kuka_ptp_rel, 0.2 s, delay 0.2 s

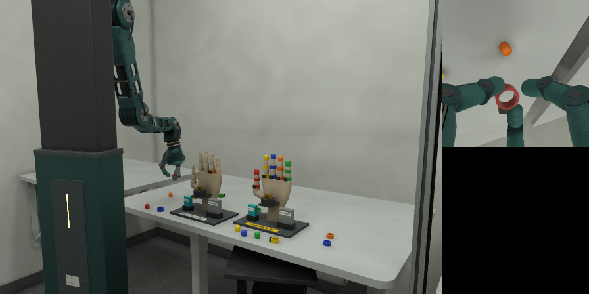R joints 1 9 75 -12 -84 -50, 489 16 110, 42 32 -85, 49 71 51, 25, tips 0 -22 152, 15 8 151, -20 12 152. Torso joints 840. Base. Camera -947 -744 459, 93 34 -14, 34 -94 0

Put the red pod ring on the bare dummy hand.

PTP_REL {A1 0.90, A2 -1.29, A3 3.02, A4 3.07, A5 -2.43, A6 13.02}
GRIP(9.4)
SET_index({index_x -1.0, index_y -1.3, index_z -0.4})
SET_middle({middle_x 0.6, middle_y -1.4, middle_z -0.3})
